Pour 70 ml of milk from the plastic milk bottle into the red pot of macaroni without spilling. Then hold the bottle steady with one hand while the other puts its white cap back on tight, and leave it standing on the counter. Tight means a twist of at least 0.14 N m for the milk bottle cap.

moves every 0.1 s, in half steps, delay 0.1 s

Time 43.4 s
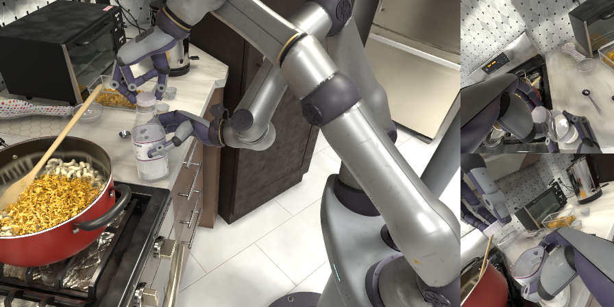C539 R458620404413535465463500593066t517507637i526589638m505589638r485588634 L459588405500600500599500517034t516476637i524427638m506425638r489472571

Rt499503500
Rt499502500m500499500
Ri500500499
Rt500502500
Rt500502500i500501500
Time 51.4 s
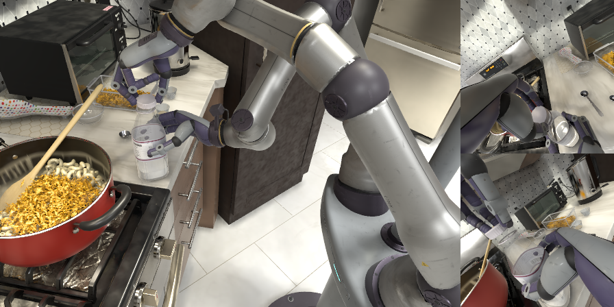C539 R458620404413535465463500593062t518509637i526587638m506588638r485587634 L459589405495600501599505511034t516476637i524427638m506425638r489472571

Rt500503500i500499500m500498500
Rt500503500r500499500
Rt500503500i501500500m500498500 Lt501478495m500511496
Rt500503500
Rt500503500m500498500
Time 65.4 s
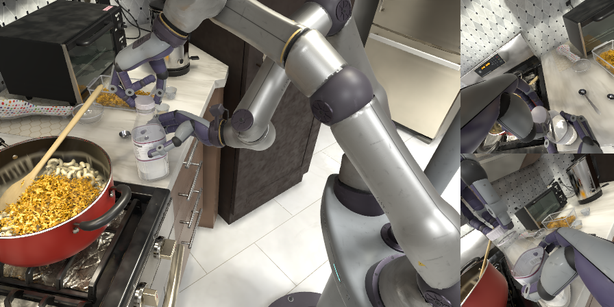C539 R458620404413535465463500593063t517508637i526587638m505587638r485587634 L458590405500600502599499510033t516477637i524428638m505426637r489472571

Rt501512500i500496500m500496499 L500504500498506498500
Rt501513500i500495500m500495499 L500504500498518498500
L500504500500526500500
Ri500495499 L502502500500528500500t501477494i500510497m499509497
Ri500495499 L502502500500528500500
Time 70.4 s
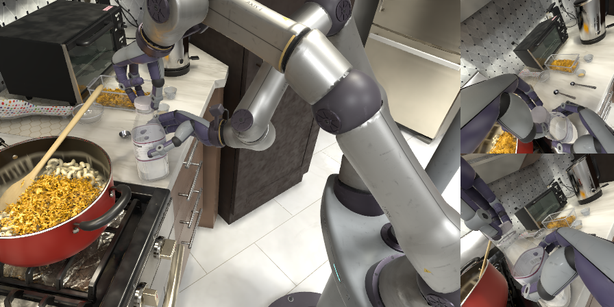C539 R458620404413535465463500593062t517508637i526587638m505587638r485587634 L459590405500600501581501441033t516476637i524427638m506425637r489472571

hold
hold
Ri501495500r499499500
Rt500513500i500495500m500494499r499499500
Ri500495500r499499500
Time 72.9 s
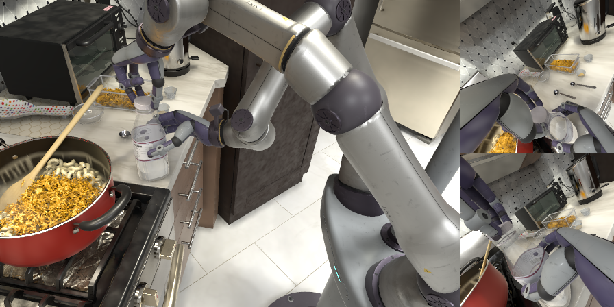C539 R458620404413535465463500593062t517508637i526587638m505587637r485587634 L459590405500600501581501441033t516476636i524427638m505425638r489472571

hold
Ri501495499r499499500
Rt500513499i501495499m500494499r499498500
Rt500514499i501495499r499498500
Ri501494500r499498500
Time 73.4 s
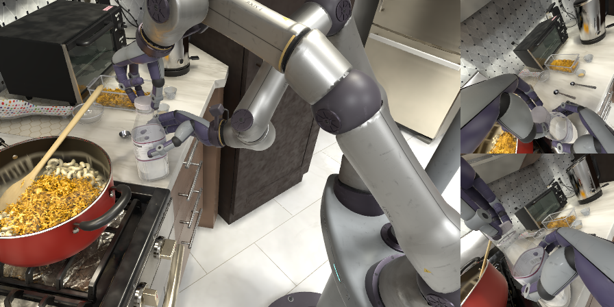C539 R458620404413535465463500593062t517509637i526587638m505587638r485587634 L459590405500600501581501441033t516476637i524427638m506425638r489472571

Ri501495500r499498500
hold
Rt500511500i501496500m500495499r499498500
Rt500510500i501496500r499498500
Rt500509500i501497500r499499500
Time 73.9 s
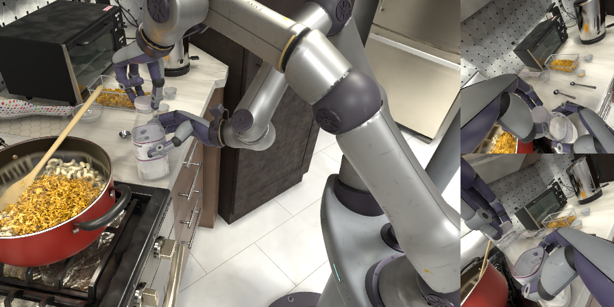C539 R458620404413535465463500593062t517508637i526587638m505587638r485586634 L459590405500600501581501441033t516476637i524427638m506425638r489472571

Rt500510500i501497500r499499500
Rt500511500i501496500r499498500
Rt500512500i501496500r499498500
Rt500513499i501495499r499498500
Rt500514499i501495499m500494499r499498500
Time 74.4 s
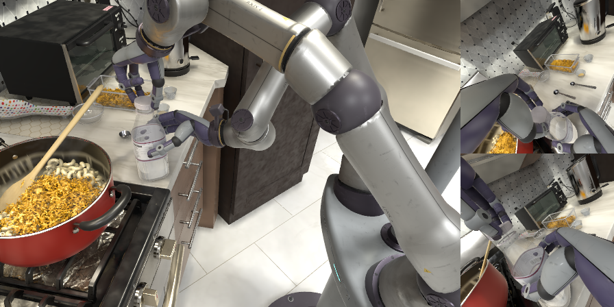C539 R458620404413535465463500593062t517508637i526587638m505587638r485586634 L459590405500600501581501441033t516476637i524427638m505425638r489472571

Ri501495499r499498500
Ri501495500r499498500
Rt500512500i501496500m500495499r499498500
Rt500511500i501496500r499498500
Rt500510500i501496500r499498499
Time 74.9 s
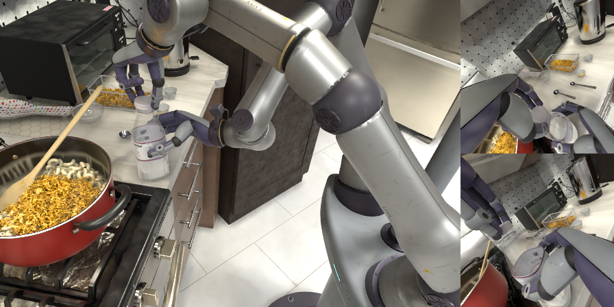C539 R458620404413535465463500593062t517509637i526587638m506587638r485586634 L459590405500600501581501441033t516476637i524427638m505425638r489472571

Ri501497500r499498499
Ri501496500r499498500
Rt500511500i501496500r499499500
Rt500512499i501495499r499499500
Rt500513499i501495499r499498500
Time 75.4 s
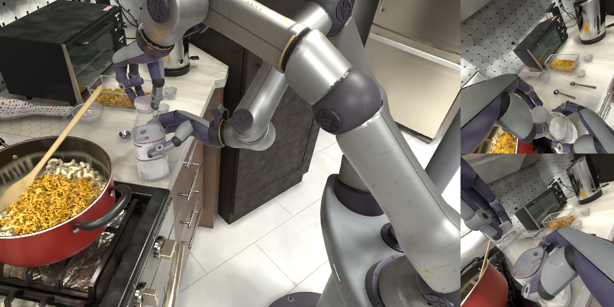C539 R458620404413535465463500593062t517508637i526587638m505587638r485587634 L459590405500600501581501441033t516476637i524427638m505425638r489472571

Ri501495499r499498500
Rt500512500i501496500r499499500
Rt500510500i501497500r499499500
Ri501497500r499499500
Ri501497500r499499500
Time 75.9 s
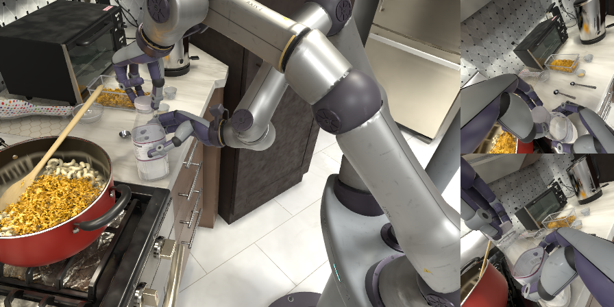C539 R458620404413535465463500593062t517508637i526587638m506587638r485587634 L459590405500600501581501441033t516476637i524427638m505425638r489472571

Ri501496500r499499500
Rt500511500i501496500r499498500
hold
hold
Rt500512500i501496500r499498500
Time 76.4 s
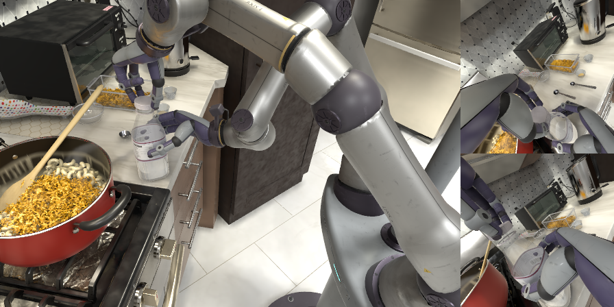C539 R458620404413535465463500593062t517508637i526587638m506587638r485586634 L459590405500600501581501441033t516476637i524427638m505425638r489472571

Ri501495499r499498500
Rt500513499i501495499r499498500
Rt500514499i501495499r499498500
Ri501495499m500494498r499498500
Ri501495500m500494499r499498499
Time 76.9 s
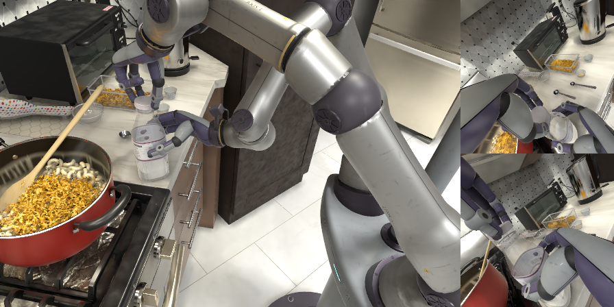C539 R458620404413535465463500593062t517509637i526587638m505587638r485586634 L459590405500600501581501441033t516476637i524427638m505425638r489472571

Rt500512500i501496500r499498499
Rt500511500i501496500m500495499r499498500
Rt500510500i501496500r499499500
Ri501497500r499499500
Rt500511500i501496500r499499500
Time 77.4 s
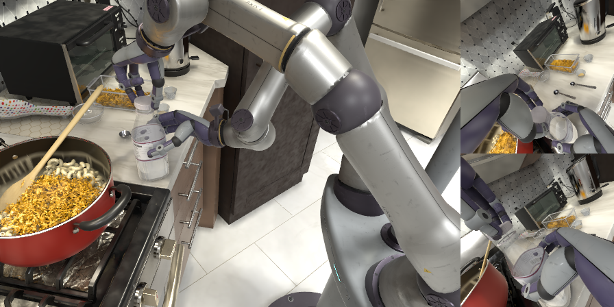C539 R458620404413535465463500593062t517508637i526587638m506587638r485587634 L459590405500600501581501441033t516476637i524427638m506425638r489472571

Rt500512500i501496500r499499500
Rt500513499i501495499r499498500
Rt500514499i501495499r499498500
Ri501494499r499498500
Ri501495500m500494499r499498500
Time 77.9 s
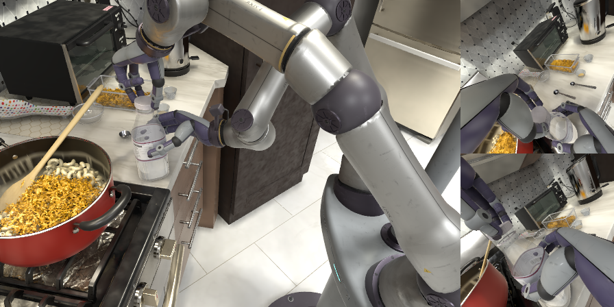C539 R458620404413535465463500593062t517509637i526586638m506587638r485587634 L459590405500600501581501441033t516476637i524427638m505425638r489472571

Rt500512500i501495500r499498500
Rt500511500i501496500m500495499r499498500
Rt500510500i501496500r499498500
Ri501497500r499499500
Ri501496500r499498500
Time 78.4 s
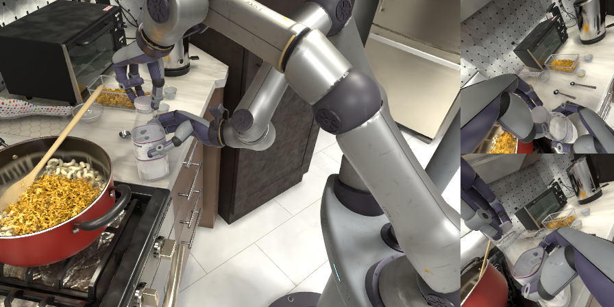C539 R458620404413535465463500593062t517508637i526587638m505587638r485586634 L459590405500600501581501441033t516476637i524427638m506425638r489472571

Rt500512500i501496500r499498500
Rt500513499i501495499r499498500
Ri501495499r499498500
Ri501495499r499498499
Ri501496500r499498499
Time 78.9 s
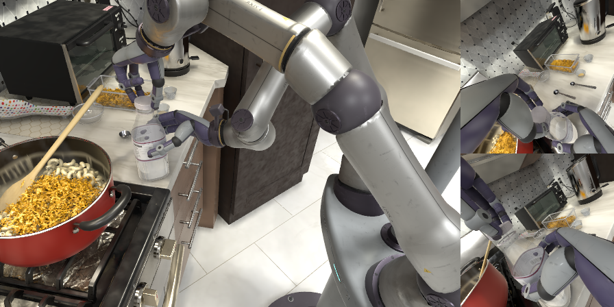C539 R458620404413535465463500593062t517509637i526586638m506587638r485586634 L459590405500600501581501441033t516476637i524427638m506425638r489472571

Rt500511500i501496500r499498500
Rt500510500i501497500r499499500
Rt500509500i501497500m500496499r499499500
Rt500509500i501497500r499499500
Rt500510500i501497500r499499500
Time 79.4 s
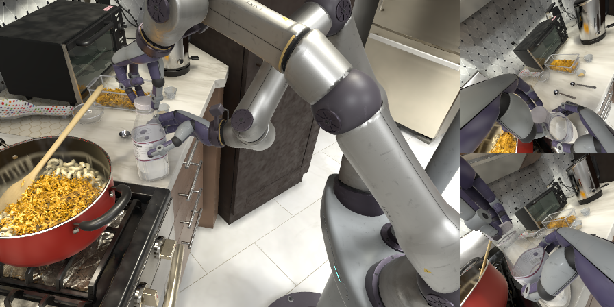C539 R458620404413535465463500593062t517508637i526587638m505587638r485587634 L459590405500600501581501441033t516476637i524427638m506425638r489472571

Rt500511500i501496500m500495499r499499500
Rt500512500i501495500r499499500
Rt500513500i501495500r499498500
Ri501495499r499498500
Ri501495499r499498500
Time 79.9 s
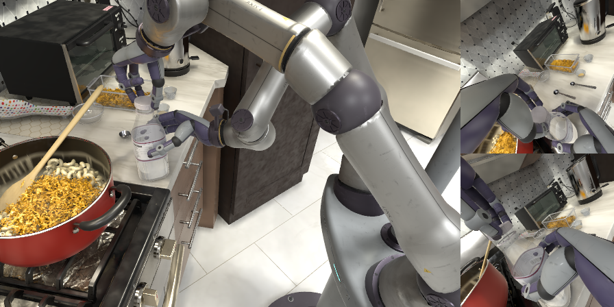C539 R458620404413535465463500593062t517508637i526587638m506587638r485587634 L459590405500600501581501441033t516476637i524427638m506425638r489472571

Rt500513499i501495499m500494499r499498500 L500504500
Rt500515499i501494499r499498500 L500504500500498502500
Ri501494499r499498500 L500504500500490500500
Ri501494499r499498499 L500504500498482498500
Rt501513500i501495500r499498499 L498504500498476498500
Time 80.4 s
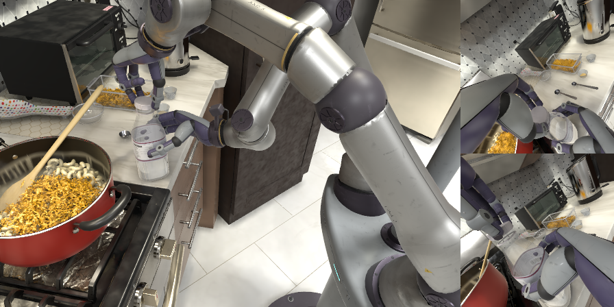C539 R458620404413535465463500593061t517509637i526586638m506587638r485586634 L459590405500600501585501447033t516476637i524427638m505425638r489472571

Rt501512500i501496500r499498500 L498504500498472498500
Ri501496500m500495499r499499500 L498504498498472498500
Ri501496500r499499500 L498504500498472498500
Rt501514500i501496500r499498500 L498504500500472498500
Rt501515499i501495499r499498500 L498504500500472500500
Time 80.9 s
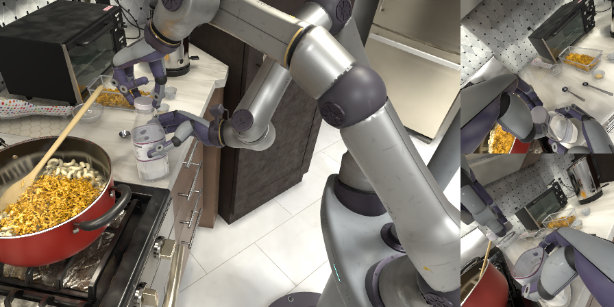C539 R458620404413535465463500593062t517508637i526586638m505587638r485587634 L459590405501600501595499469033t514476636i524428638m505425638r489472571

Ri501495499r499498500 L500506498498470500500i500510498m499511496
Ri501494499m500494498r499498500 L500506498498470498500
Ri501495499r499498500 L498504498500470498500t508478495i500509498m499512495
Rt502514500i501496500r499498500 L498504498500470500500
Rt502513500i501496500r499498500 L500506498498472500500t511477495i500508497m499512495
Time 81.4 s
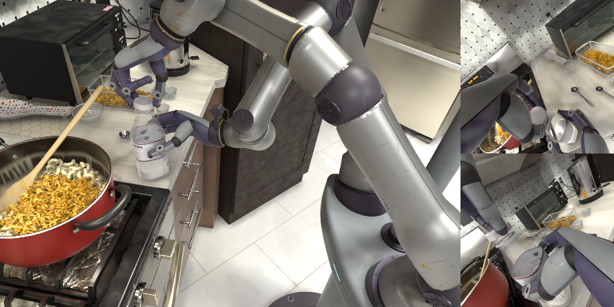C539 R458620403413535464462500593062t516508637i526586638m505587638r485587634 L458590405500600501600500495033t510476636i524429638m505424637r489472571

Rt502512500i501496500m500495499r499498499 L500506496498474498500
Rt502513500i501496500r499498499 L498504498500476498500t512477495i500507498m499513496
Rt503515499i501496499r499498499 L498504498500480498500
Rt503517499i501495499r499498500 L500504498500488500500
Rt502518499i501495500m500495499r499498500 Lt500480495i500507498m499512496
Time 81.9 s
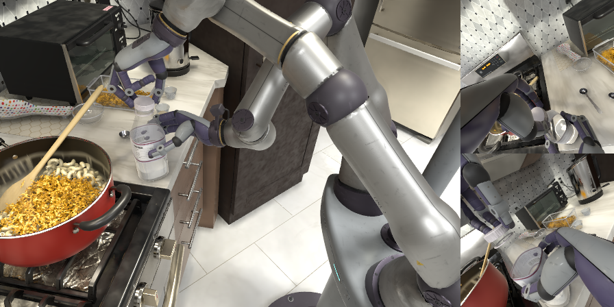C539 R458620404413535465462500593062t517507637i526586638m505587637r485587634 L458590405500600501599500512030t522474637i524430637m506425637r489472571

Rt502517499i501495500r499498500
Rt502516499i501495500r499498500 Lt497480495i500507498m499511496
Rt502515499i501496499r499498500
Rt502514499i501497499r499499500
Rt502513500i501497500m499496499r499499500 Lt497480495i500506498m499511496
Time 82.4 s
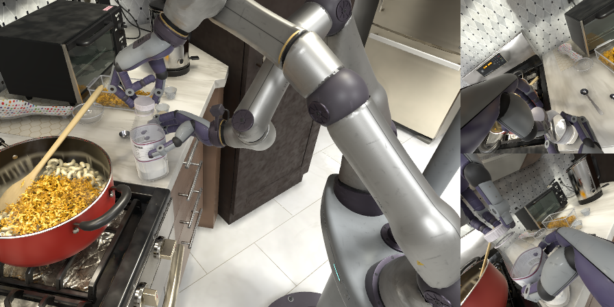C539 R458620403413535465463500593062t517507637i526586638m505586637r485587634 L458590405500600501599500513030t520474637i524430637m505425637r489472571

Ri501497500r499499500
Ri501497500r499499500
Ri501497500r499499500
Rt502516499i501496499r499498500 Lt497480495i500506499m499512496
Rt502517499i501495499m499495499r499498500
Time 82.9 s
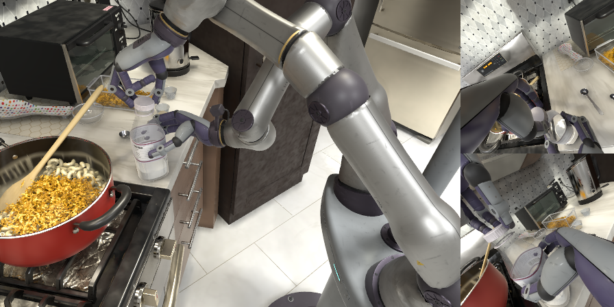C539 R458620404413535465463500593063t517507637i526586638m506587637r485587634 L458590405500600501599500513030t519474637i524430637m506425637r489472571

Ri501495500r499498500
Ri501495500r499498500 Lt496480495i500506499m499512496
Rt502516499i501496500r499498500 Li501506498
Rt502515500i501496500r499498500
Ri501497500r499498500
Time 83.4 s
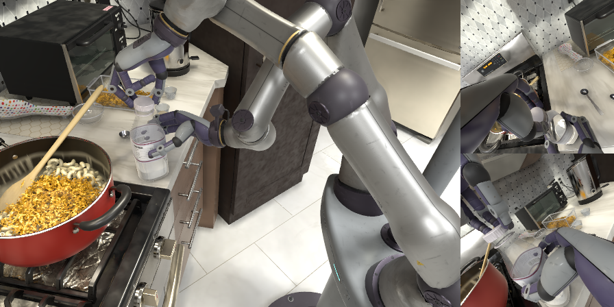C539 R458620403413535465463500593062t517507637i526586638m505587637r485587634 L458590405500600501599500513030t517474637i524431637m506424638r489472571

Rt503514500i501497500m499496499r499498500
Ri501497499r499498500
Rt503515499i501496499r499498500
Rt502517499i501495499m499495499r499498500
Rt502518499i501495500r499498500
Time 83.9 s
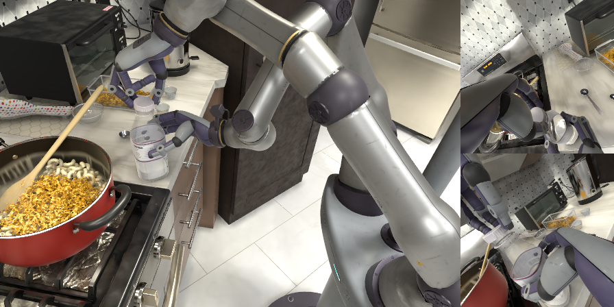C539 R458620404413535465463500593062t517507637i526586638m506586637r485587634 L458590405500600501599500513030t517474637i524431637m505424638r489472571

Ri501495500r499498500
Rt502517499i501495500m499495499r499498500
Rt503516499i501496499m499495499r499498500
Rt503515499i501496499r499498500
Rt502514500i501497500r499498500
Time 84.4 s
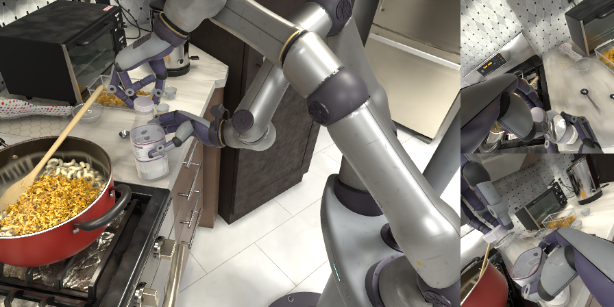C539 R458620403413535465463500593062t517507637i526586637m506586637r485587634 L458590405500600501599500513030t517474637i524431637m505424638r489472571

Ri501497500m499496499r499498500
Ri501497500m499496499r499498499
Ri501497500r499498499
Rt503517499i501496500m499495499r499498500
Rt503519499i501495500m499495499r499499500
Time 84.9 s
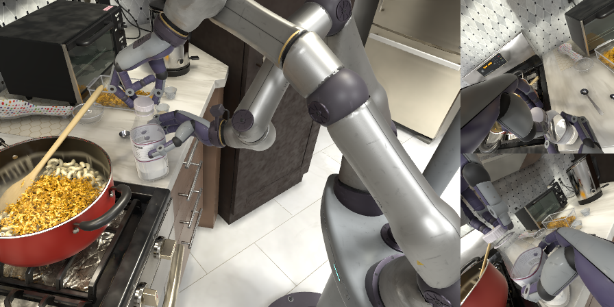C539 R458620404413535465463500593063t517507637i526586638m505586637r485587634 L458590405500600501599500513030t517474637i524431637m506424638r489472571

Ri501495499m499495499r499498500
Rt502518499i501495499m499495499r499498500
Rt502517499i501496499m499495499r499498500 Li501505499m499513495
Rt502516499i501496500r499498500
Ri501496500m499496499r499498500 L500500500500500500500
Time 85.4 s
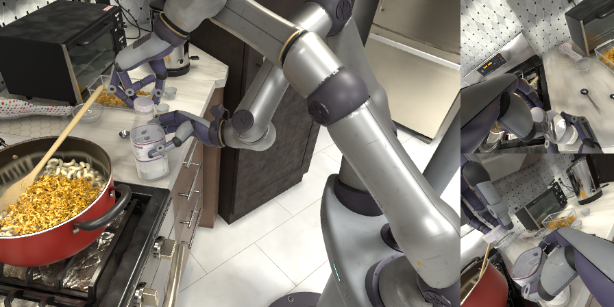C539 R458620403413535465463500593062t517508637i526586638m506586637r485587634 L458590405500600501599500513030t517474637i524430637m506424638r489472571

Ri501496500m499496499r499498500
Ri501496500r499498500
Ri501496499m499495499r499498500
Ri501496499m499495499r499498500
Ri501496500r499498500 L500500500
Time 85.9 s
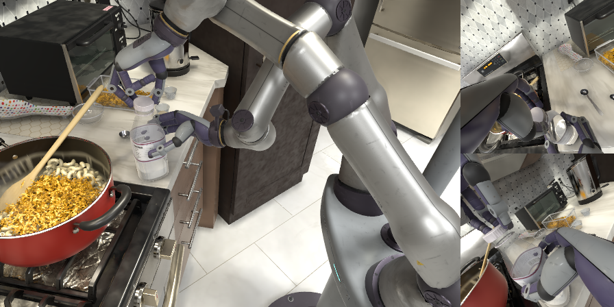C539 R458620404413535465463500593062t517508637i526586637m505587637r485587634 L458590405500600501599500513030t516474637i524430637m505424638r489472571

Ri501496500m499495499r499498500
Ri501495500m499495499r499498500
Ri501495500r499498499
Rt502514500i501496500r499498499 Lt499488497i500503499m499508497
Rt502513500i501497500r499498500 Lt500498500i500501500m500501500
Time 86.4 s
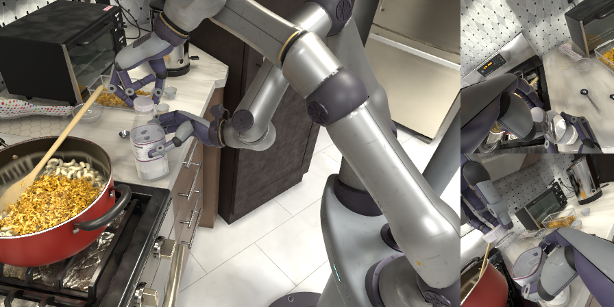C539 R458620404413535465463500593062t517508637i526586638m506587637r485587634 L458590405500600501599500513031t516474637i524430637m506424638r489472571

Ri501497500m499496500r499499500 Lt500501500i500499500m500499500
Ri501497500m499496500r499499500 Lt500501500i500499500m500499500
Rt502515499i501496499m499496499r499498500 Lt500501500i500498500m500498500
Ri501496500m499495499r499498500 Lt500502500i500498500m500498500
Rt502514500i501496500m499495499r499498500 Lt499507500i501488500m500493500r500500505
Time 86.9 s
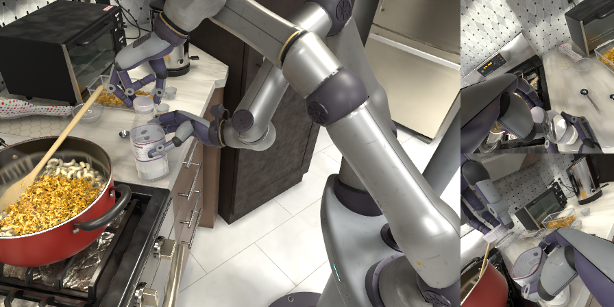C539 R458620404413535465463500593062t517508637i526587638m506587638r485588634 L458590405500600500599500513037t517477637i524427638m505420638r489472571

Ri501495500m499495499r499498500 Li501487500r500499510
Rt501512500i501495499m499495499r499498500 Lt500503500m500497500r500499510
Rt500511499i501495499m499495499r499498500 Li500498500m500501500r500498510
Rt500512499i501495499m499495499r499498500 Lt500499500r500498508
Rt500513499i501494500m499494499r499498500 Lt500499500
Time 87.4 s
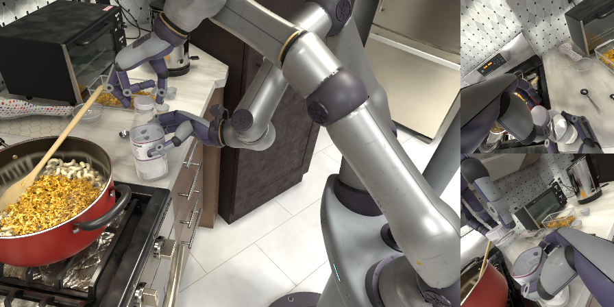C539 R458620404413535465463500593062t519509637i526587638m506587638r485587634 L458590405500600501599500513049t516482637i525416638m506416638r489470585

Ri501495500m499495499r499498500 Lr500499503
Rt499511500i501495500m499495499r499498499
Rt499510500i501496500m499495499r499498499
Rt499509500i501496500m499495499r499498500
Rt500510500i501496500m499496499r499499500
